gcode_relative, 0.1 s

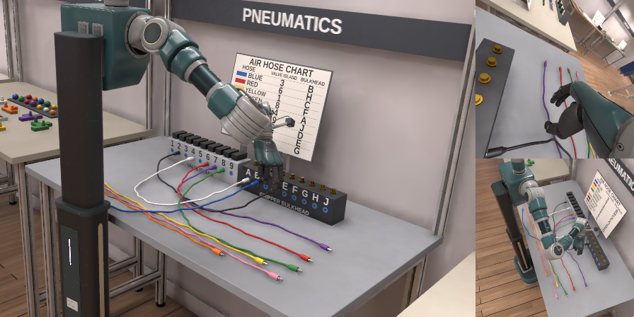R 263 -427 110, 2 3 -100, -62 -79 -4, 39, tips 14 20 124, 23 74 125, 7 74 125, -10 41 63, -22 40 57. Base. Camera -1106 -1118 714, 81 48 -32, 53 -85 6

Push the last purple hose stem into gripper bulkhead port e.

G91 G1 X-7.5 Y-19.6 Z-2.1 A-0.1 B0.0 C-5.5 S39.7
M100 (ring) 0.0 0.0 1.1
